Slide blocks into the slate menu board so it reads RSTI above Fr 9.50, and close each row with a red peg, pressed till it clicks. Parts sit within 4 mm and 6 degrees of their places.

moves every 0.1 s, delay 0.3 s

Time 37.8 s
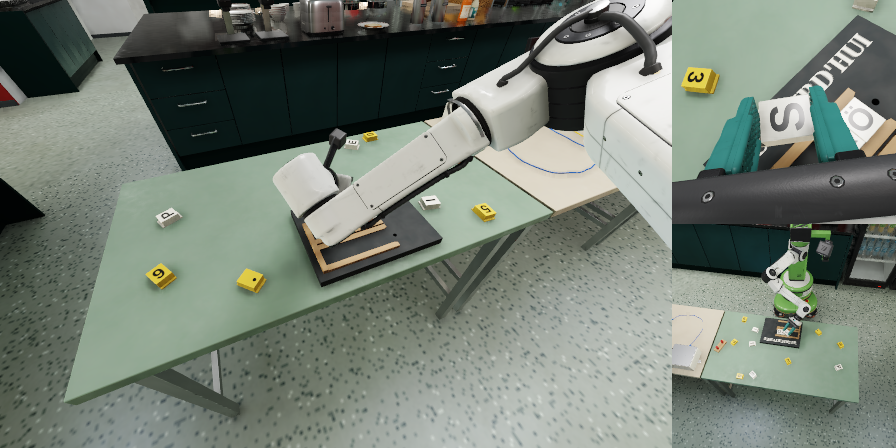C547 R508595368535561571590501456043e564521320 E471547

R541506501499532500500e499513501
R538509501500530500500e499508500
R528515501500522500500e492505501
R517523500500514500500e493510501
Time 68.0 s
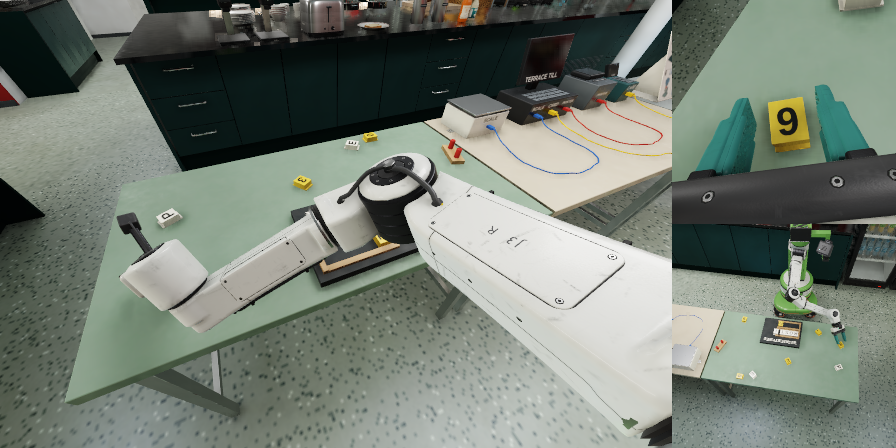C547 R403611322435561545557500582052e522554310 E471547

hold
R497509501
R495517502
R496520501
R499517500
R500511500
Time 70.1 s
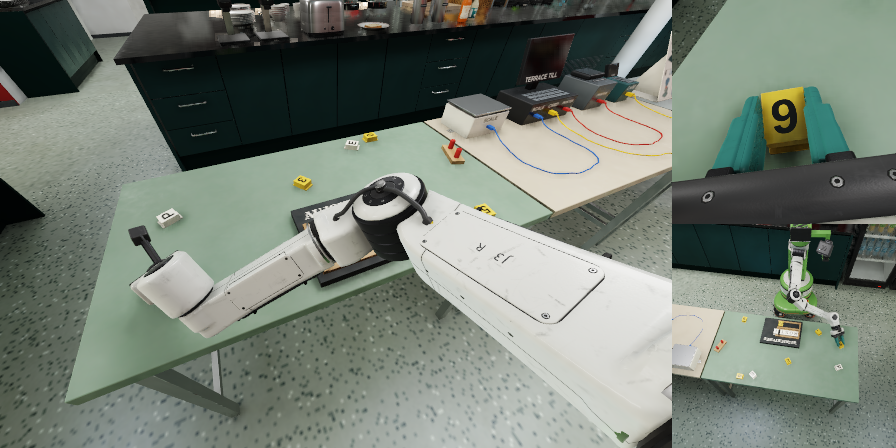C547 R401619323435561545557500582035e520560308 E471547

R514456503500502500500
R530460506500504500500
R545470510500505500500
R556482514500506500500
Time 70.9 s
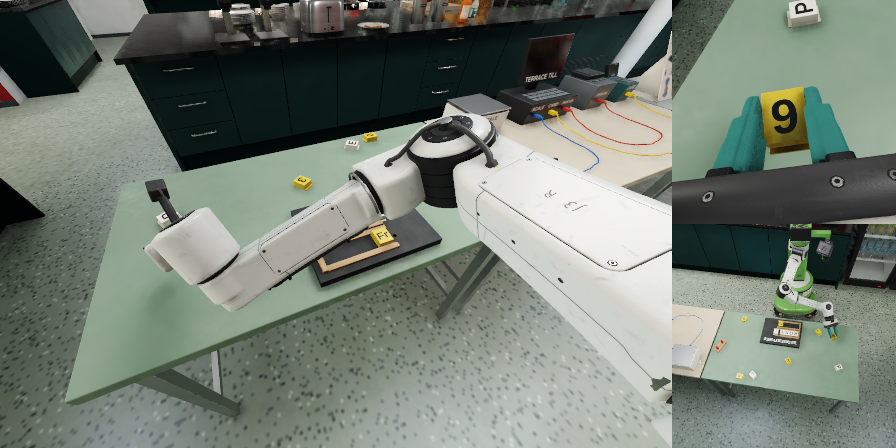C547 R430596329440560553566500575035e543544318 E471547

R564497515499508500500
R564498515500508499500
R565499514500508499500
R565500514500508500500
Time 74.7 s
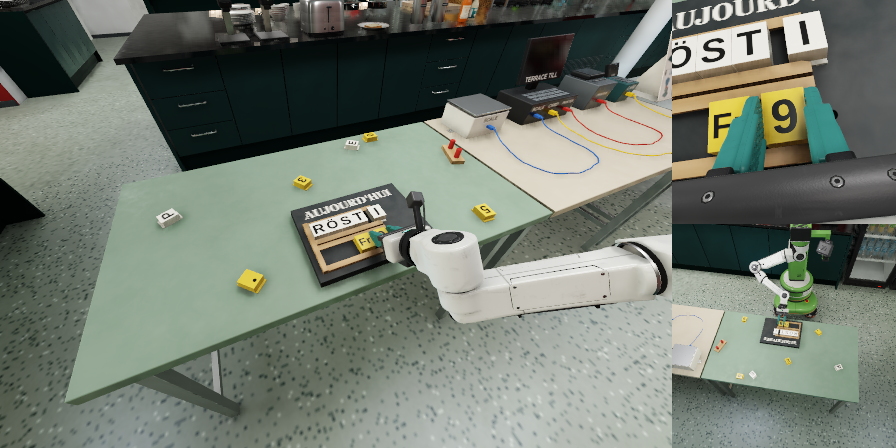C547 R527614347470561574593500538044e624555286 E471547

hold
R500487500
R498474499500499500500
R490465498500497500500
R478463498499494500511
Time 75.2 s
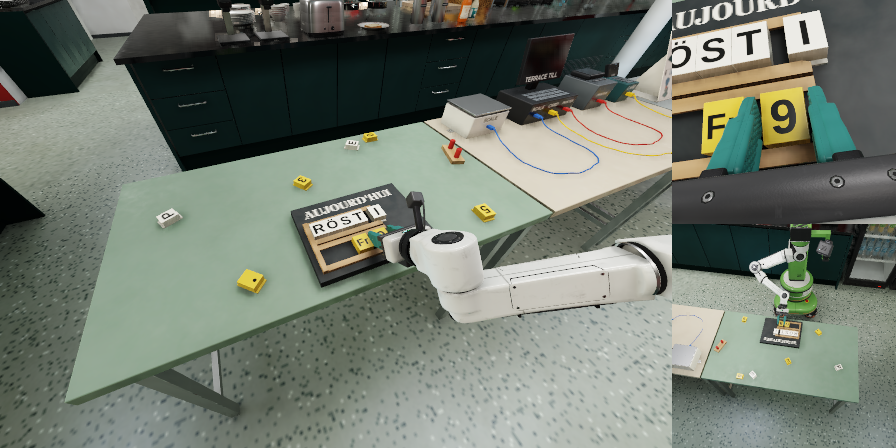C547 R527612347470561574593500538041e624554287 E471547

R459473495499489500500
R444485492499484499500e471487530
R437493489499482499500
R436495485499482499500
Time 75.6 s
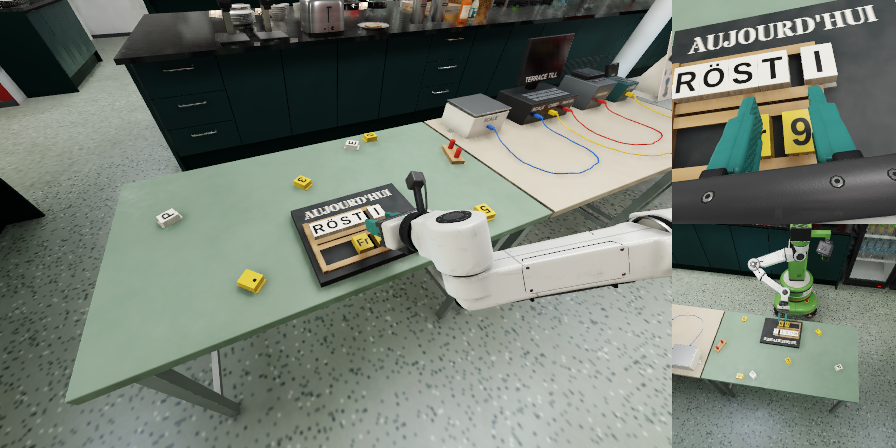C547 R517599345463561570589500546042e620543294 E471547

R436498480499482500500
R438499477499481500500
R440500474500481499500
R442502471500481499500
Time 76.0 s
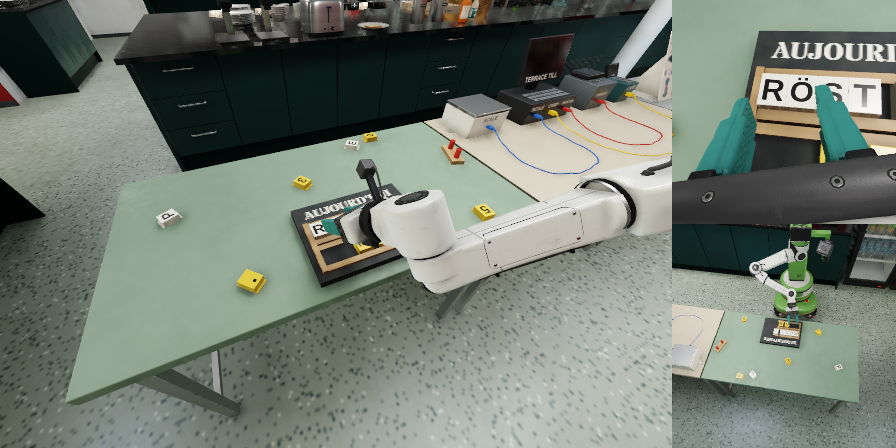C547 R490597339447563557573500568052e603540307 E471547

R445505468499481499500
R450508468499482499500
R462517473499485500500
R475527481499490500500
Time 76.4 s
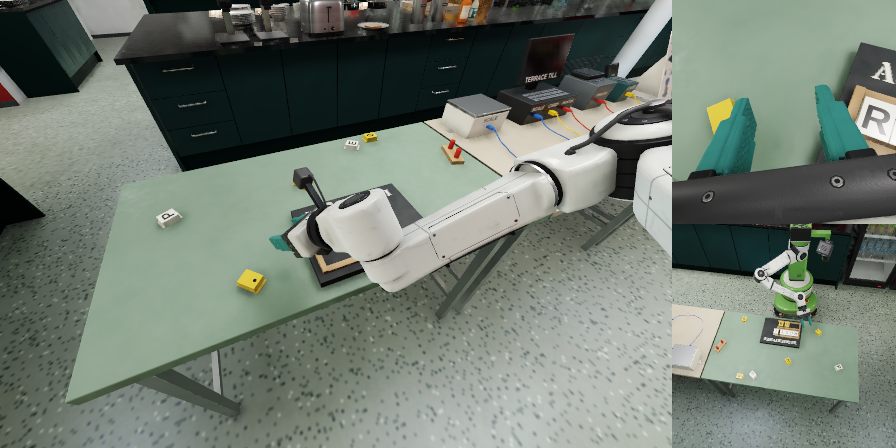C547 R468598329436564542555500584052e585538316 E471547

R489529491500495500500
R497525497
R500514500
R500505500
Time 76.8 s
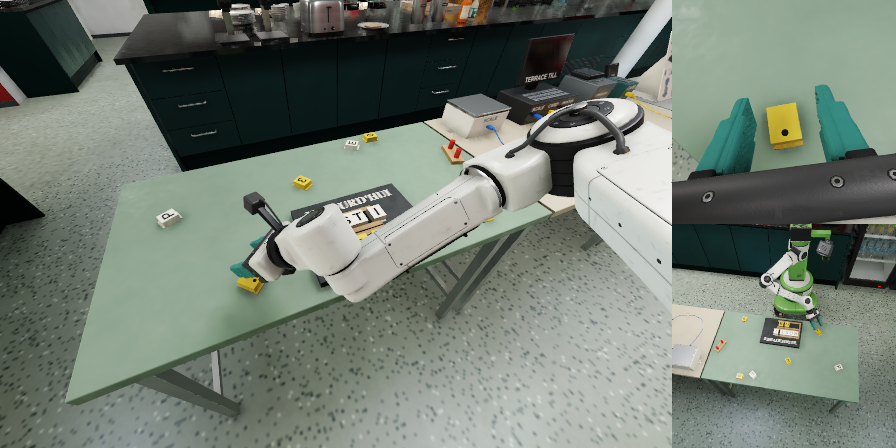C547 R453606319430565529538500592052e574545318 E471547

hold
hold
hold
R497507501
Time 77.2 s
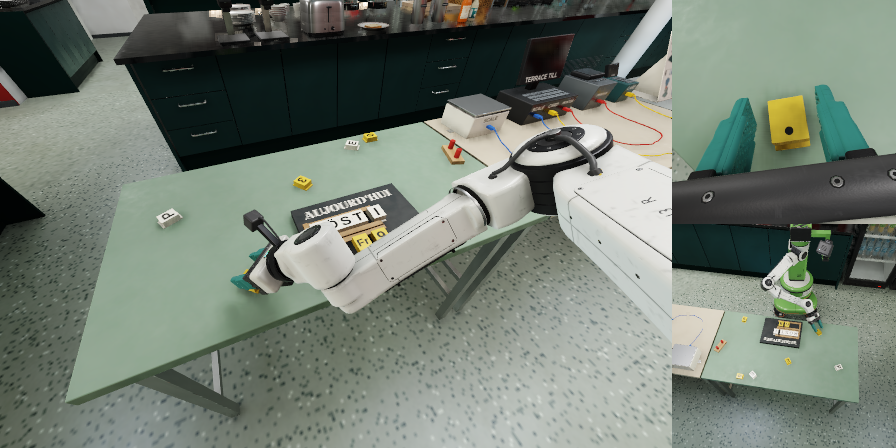C547 R453611319429565529537500593052e574548317 E471547

R495516502
R496520501
R499517501e500519495
R499510500
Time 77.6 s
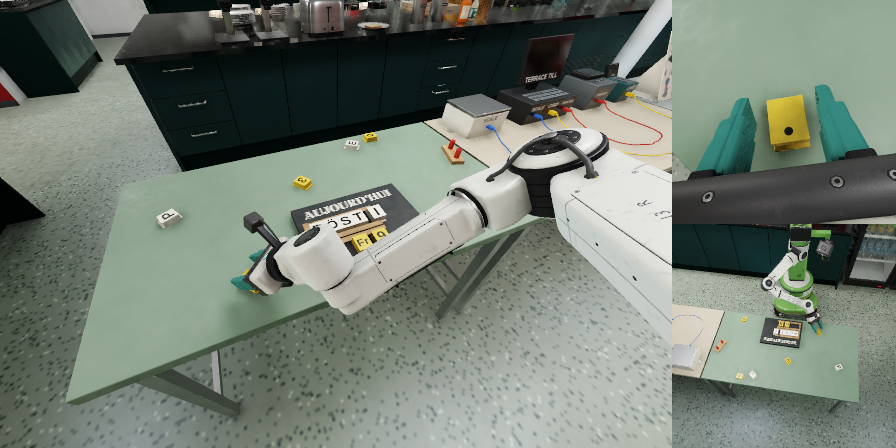C547 R452615319429565529537500593052e573551317 E471547

R500503500
hold
R500499500500500500474
R500500500
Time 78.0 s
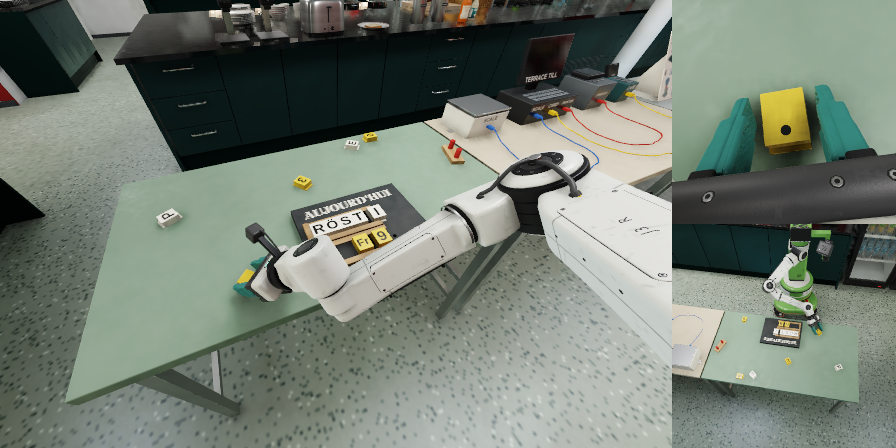C547 R452619319429565529537500593052e573556315 E471547

hold
hold
R500499500
hold
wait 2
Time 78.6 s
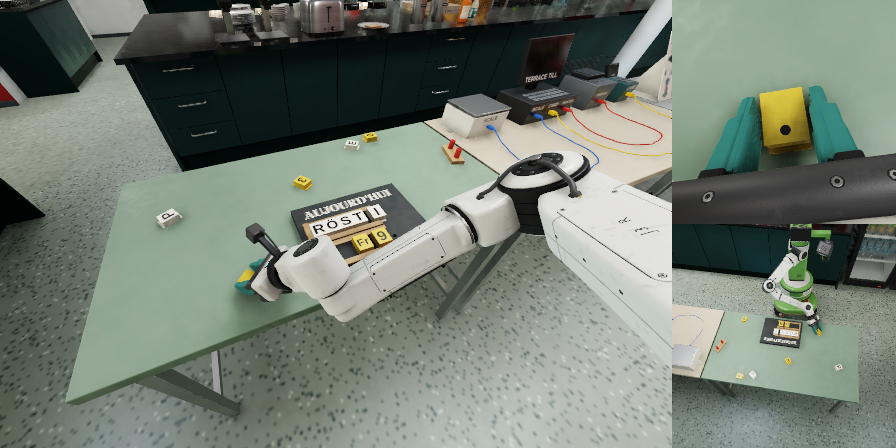C547 R452619319429565529537500593036e573556315 E471547

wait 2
R500488500
R501475500
R503462501
R507456504500502500500
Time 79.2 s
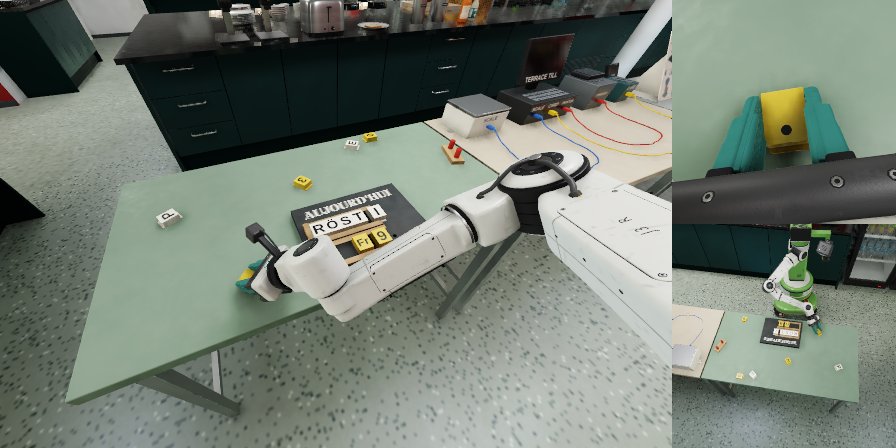C547 R451616320429565529537500593035e573555316 E471547

R520461510500506500500
R535473516500510500500
R548484522500513500500
R554491525500515500500
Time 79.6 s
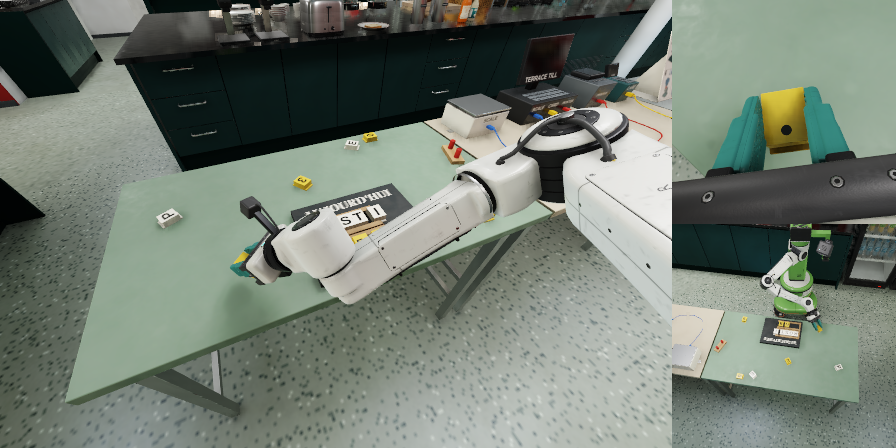C547 R456601322430565531541500591035e577540318 E471547

R557495525500515500500
R557496524500515500500
R558498523500515500500e544499476
R559499523500515500500e541501474
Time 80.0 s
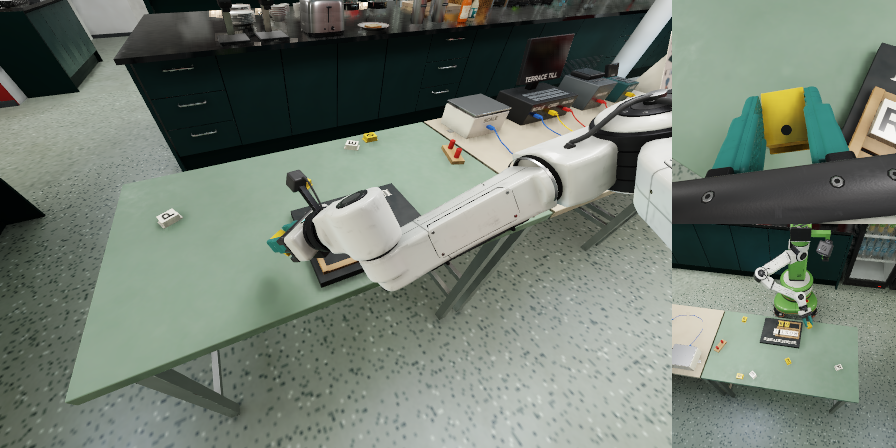C547 R478597331438565545559500581035e595536312 E471547

R559501522500515500500e540500472
R560502520500515499500e536501471
R560503519500515499500e535501469
R560504518500515500500e532502468
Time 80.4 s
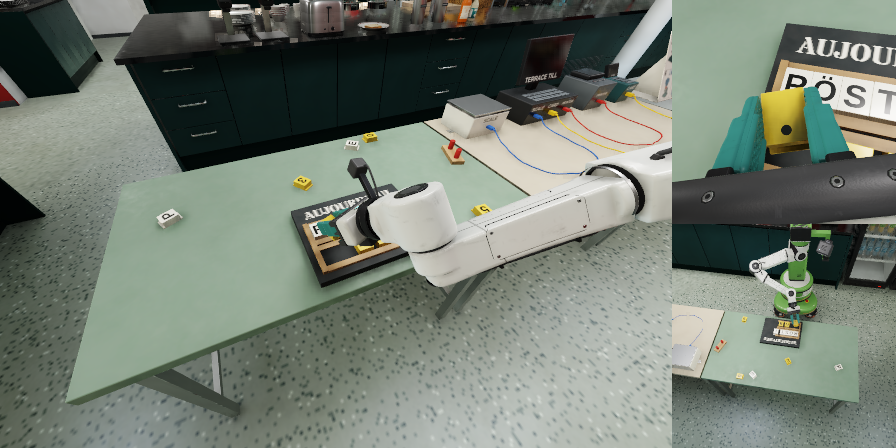C547 R503596341449565557575500566035e614535301 E471547

R559506517500515500500e528502469
R554509515500514500500e524504471
R540518511500510500500
R525525507500507500500
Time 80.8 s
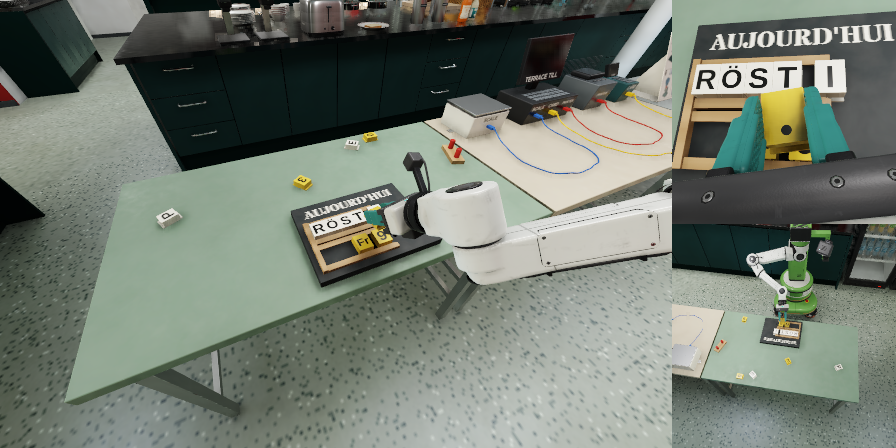C547 R528598349463565567588500548035e628536287 E471547

R512525503
R504520501
R500512499
hold
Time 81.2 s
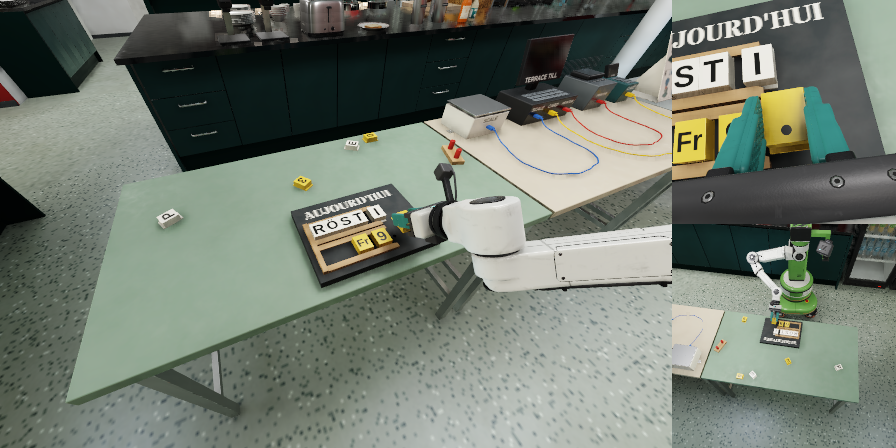C547 R541608352471565570593500538035e632543280 E471547

R500500500
hold
hold
R500505500
R499510500
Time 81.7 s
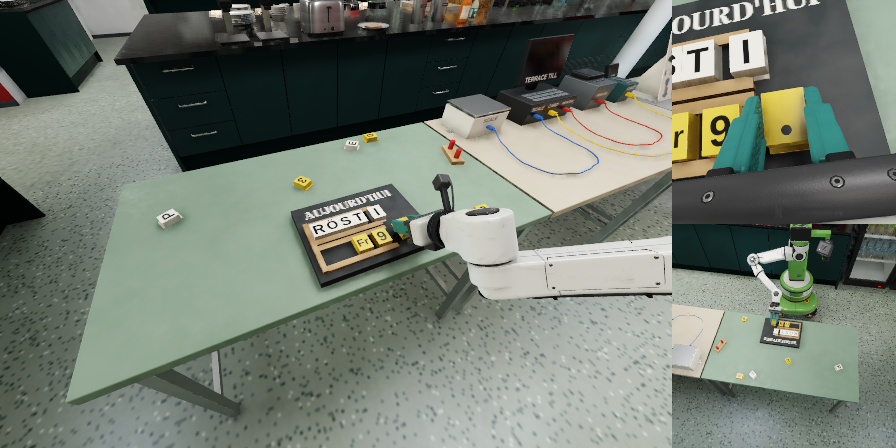C547 R541611352471565570592500538035e632546280 E471547

R495510498
R492506497
R489502495
R485500494
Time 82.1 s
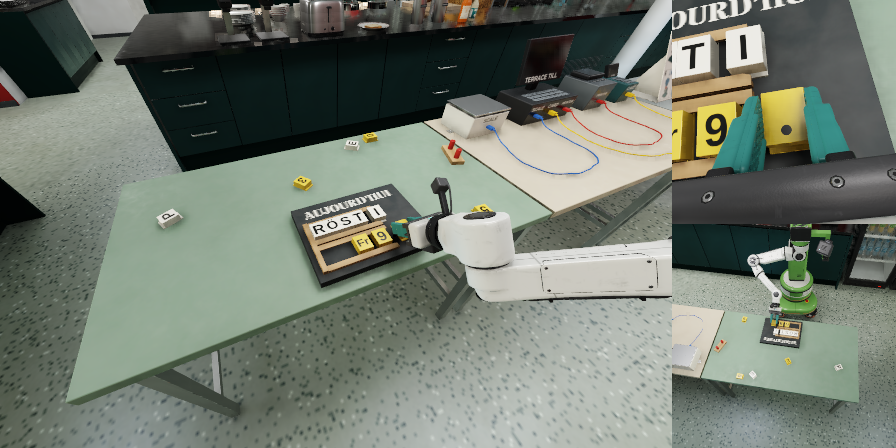C547 R539614352471565570592500538035e631549280 E471547

R481500492
R479500491
R481500491
R483500493500500500510
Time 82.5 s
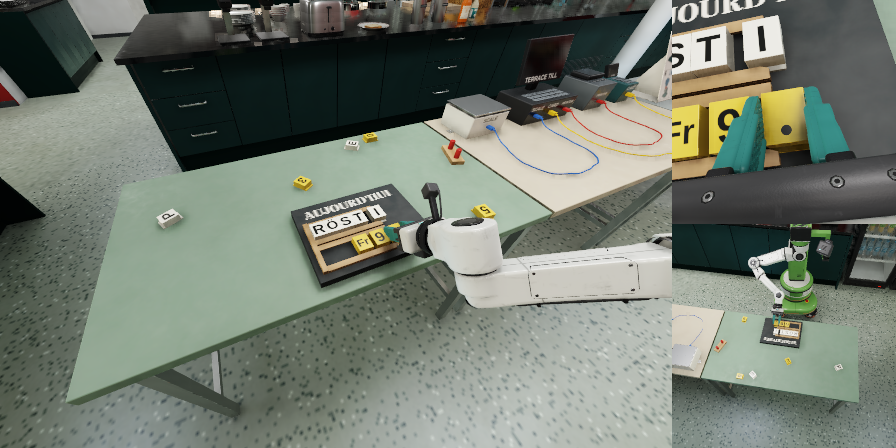C547 R534614350471565570592500538035e627552283 E471547

R490500496500500500506
hold
hold
hold
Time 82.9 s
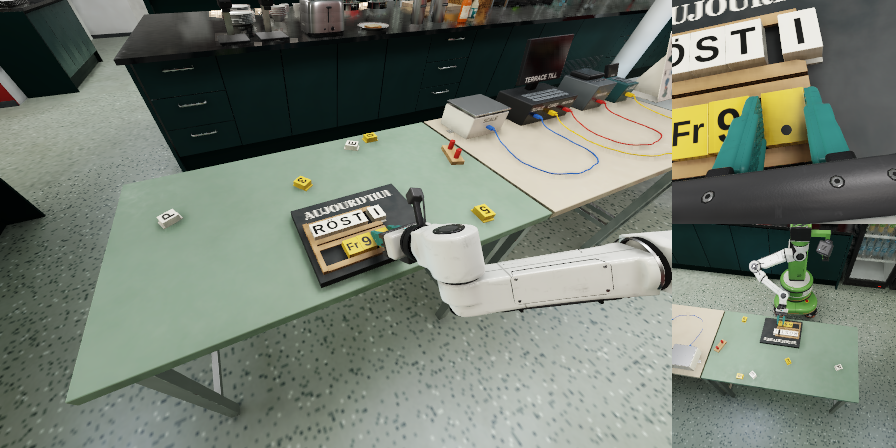C547 R527614347471565571593500538035e623555287 E471547

R500499500
hold
hold
hold
hold
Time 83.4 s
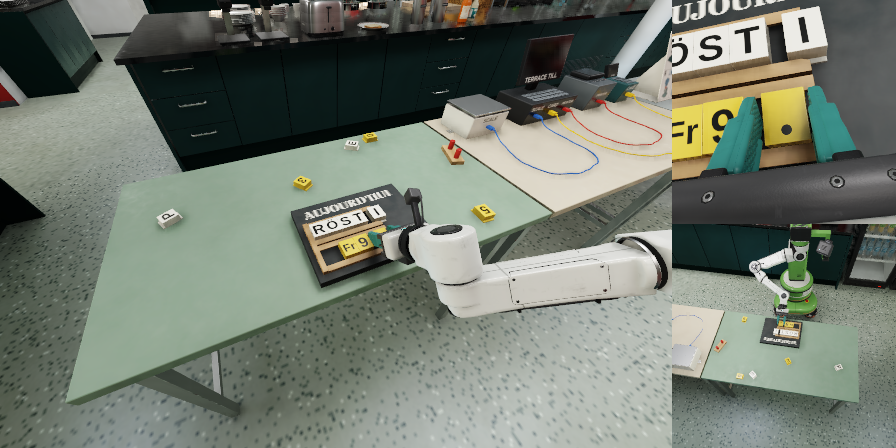C547 R527614347471565570592500538041e623554287 E471547

hold
R500488500
R501476500500501500500
R507467502499504500500
R516465506497509499519e503471504
R529474511494517498500
R539486514493524498500
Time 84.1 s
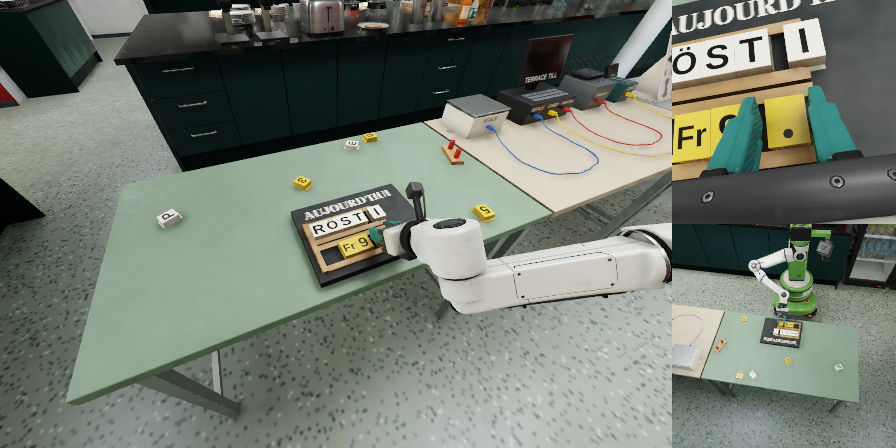C547 R528606347473565571593500536041e624548288 E471547

R545494516493527499500
R547497516494528500500
R548497516495529500500
R547498516496530500500
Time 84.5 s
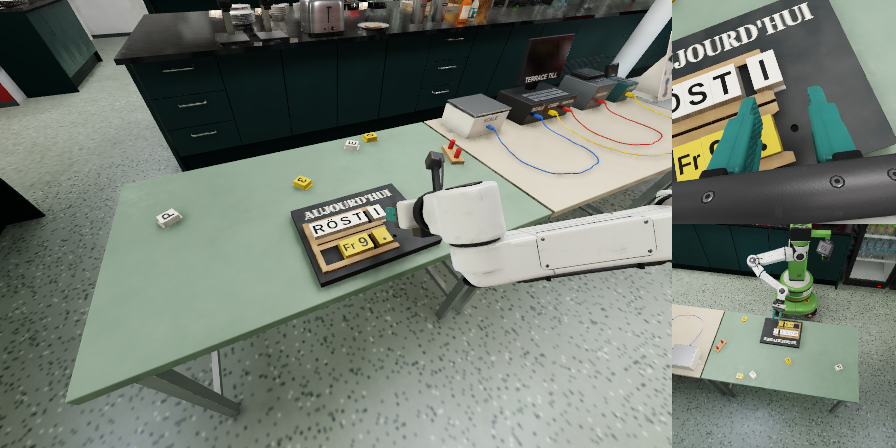C547 R543598352496572569600501506047e626539289 E471547

R547499516498530500500
R547500516500529499500
R547500516502529498500
R546500515503529498500
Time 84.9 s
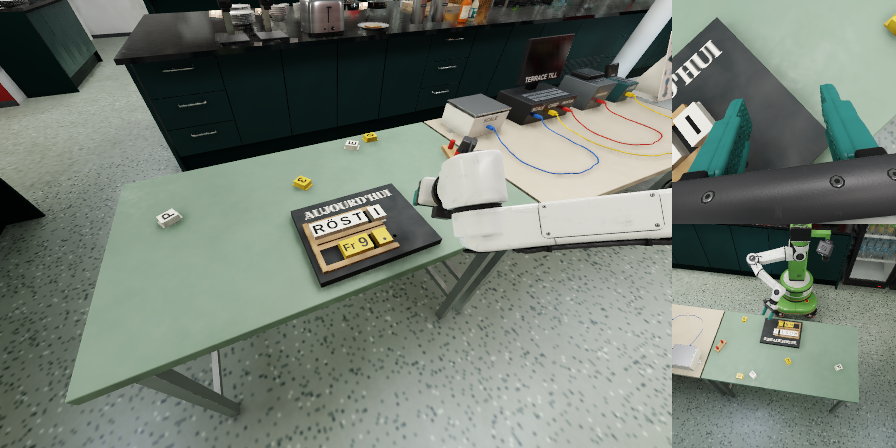C547 R561597358520576562595501469060e626538289 E471547

R546502515504529497500
R546502514504529495500
R545503514504528493500
R542506513504526492500
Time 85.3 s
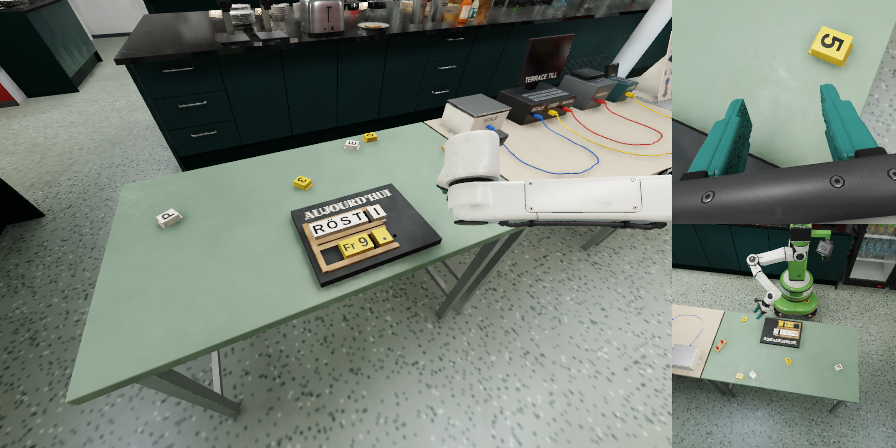C547 R581598365545574550573500432060e624541290 E471547

R533516510504521493500
R522525506503514495500
R511528503501507497500
R504524501e494511502
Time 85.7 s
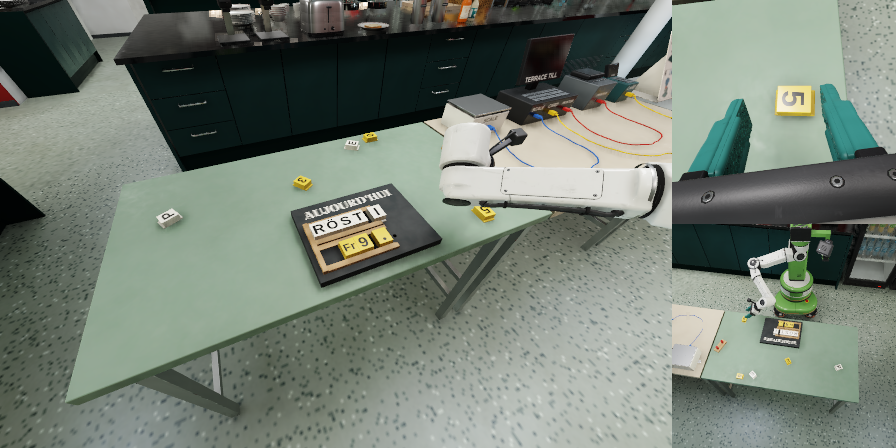C547 R601601371570566529538500408060e619546295 E471547

R500514500e497505501
Re499501501
hold
hold
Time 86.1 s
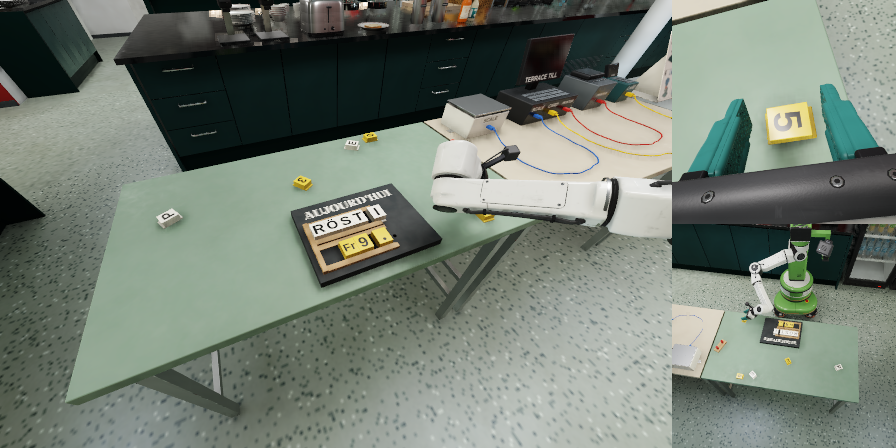C547 R604611372573564525532499405060e616551296 E471547

hold
R503507502
R506513503
R505516502
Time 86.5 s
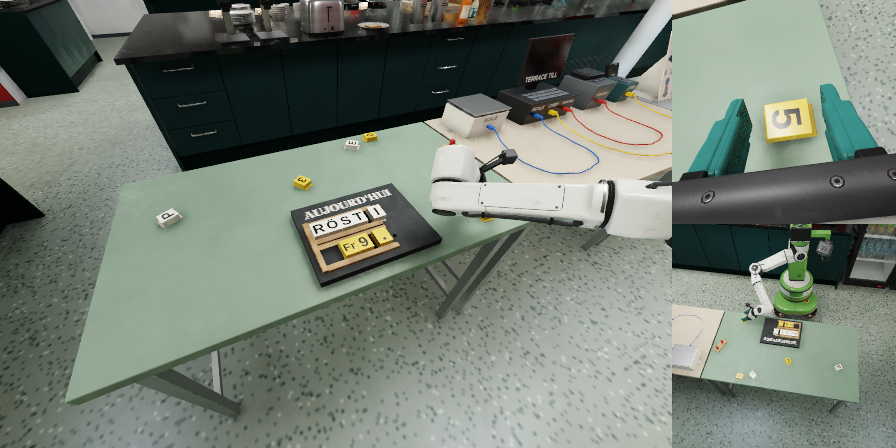C547 R603611372573563525532500405060e616551296 E471547

R502514501
R501509500
hold
hold
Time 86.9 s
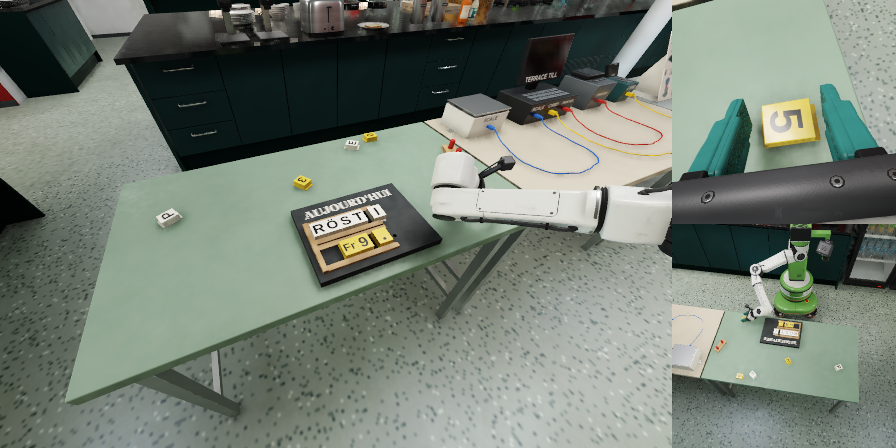C547 R605617373573564525532500405060e615554296 E471547

R500500500501500500474
hold
R500500500500500500500
hold
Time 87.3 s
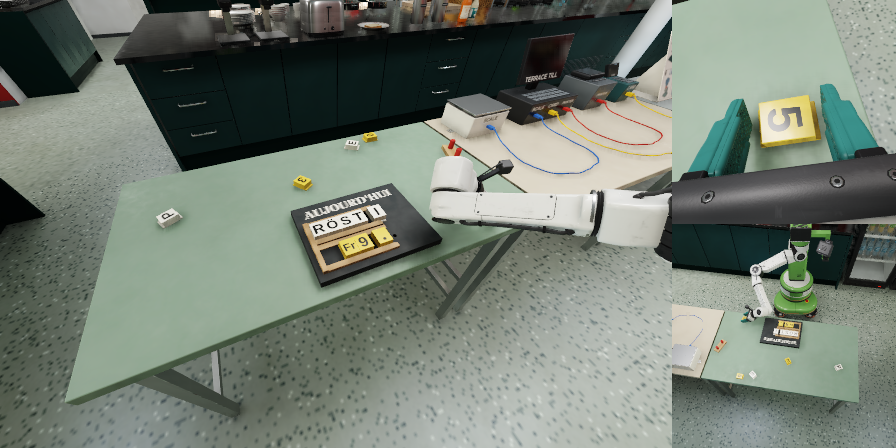C547 R605618373573563525532500405060e615554296 E471547

hold
hold
hold
hold
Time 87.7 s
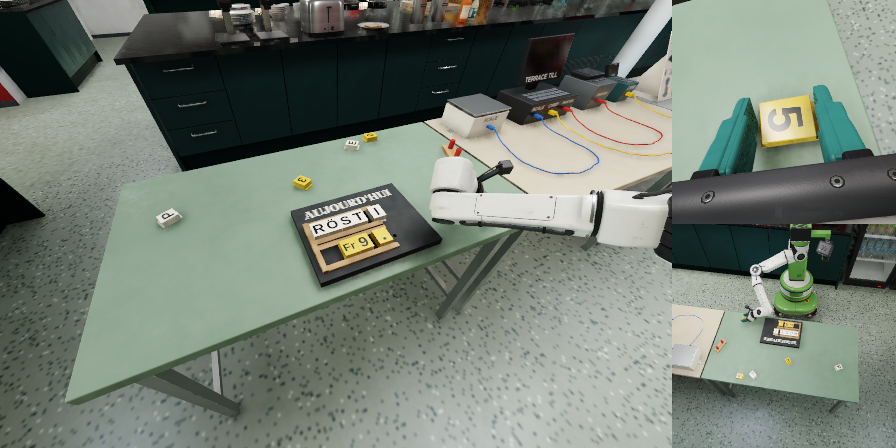C547 R605618373573563525532500405044e615554296 E471547

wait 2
R500488499
R499474499
R498461500500496500500
R494456500500491500500e514471495
